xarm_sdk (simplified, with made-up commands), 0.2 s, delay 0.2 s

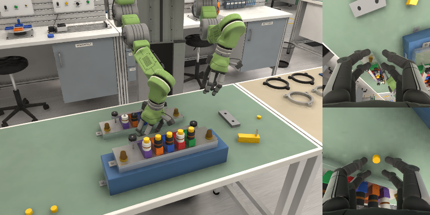R 509 -161 20, -17 -17 -97, 70 -71 0, 39, tips 18 -28 146, 18 28 146, -18 21 146, -18 -21 146. L 457 95 170, -4 -24 -97, 98 -18 1, 26, tips 18 21 146, 18 -21 147, -18 -20 146, -18 21 147. Base. Camera 1384 -276 680, -84 16 -52, 19 98 0
right.set_servo_cartesian([508.9, -161.0, 19.5, 179.9, 14.2, 44.5])
right.set_gripper_position(266)
right.move_thumb(18.1, -27.6, 146.3)
right.move_index(18.4, 27.9, 146.1)
right.move_middle(-18.4, 21.2, 146.3)
right.move_ring(-18.4, -21.1, 146.2)
left.set_servo_cartesian([456.9, 95.2, 170.1, 179.7, 13.9, 79.8])
left.set_gripper_position(173)
left.move_thumb(18.1, 20.6, 146.4)
left.move_index(18.4, -21.1, 146.8)
left.move_middle(-18.4, -20.3, 146.1)
left.move_ring(-18.4, 20.5, 146.5)
base.move(0.0, 0.0, 0.0)

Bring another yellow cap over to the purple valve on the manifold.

right.set_servo_cartesian([509.0, -161.4, 71.1, 179.9, 14.3, 44.5])
right.set_gripper_position(209)
right.move_thumb(18.1, -23.6, 147.0)
right.move_index(18.4, 23.9, 146.8)
right.move_middle(-18.4, 20.5, 146.3)
right.move_ring(-18.4, -20.5, 146.2)
left.set_servo_cartesian([457.3, 95.1, 169.9, 179.7, 13.9, 79.8])
left.set_gripper_position(175)
left.move_thumb(18.1, 21.4, 146.3)
left.move_index(18.4, -20.9, 146.8)
left.move_middle(-18.4, -20.0, 146.2)
left.move_ring(-18.4, 20.7, 147.0)
base.move(0.1, 0.2, 0.0)
